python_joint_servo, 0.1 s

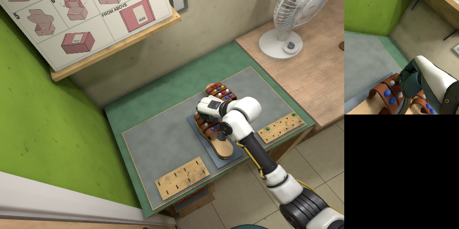R joints 35 3 81 19 -66 -19, 658 -201 136, 25 8 -97, 91 31 26, 0, tips 21 44 80, 17 48 125, 6 43 75, -10 40 66, -22 39 60. Torso joints 451. Base. Camera 338 22 896, 47 -16 -87, -58 -79 -17
arm.servo_j([0.615, 0.050, 1.406, 0.331, -1.155, -0.333])
arm.gripper.move(0.000)
arm.move_thumb(0.021, 0.044, 0.080)
arm.move_index(0.017, 0.048, 0.125)
arm.move_middle(0.006, 0.043, 0.075)
arm.move_ring(-0.010, 0.040, 0.066)
arm.move_little(-0.022, 0.039, 0.060)
torso.move(0.451)
base.move(0.000, 0.000, 0.000)

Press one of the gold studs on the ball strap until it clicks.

arm.servo_j([0.610, 0.047, 1.388, 0.331, -1.134, -0.341])
arm.move_ring(-0.010, 0.040, 0.067)
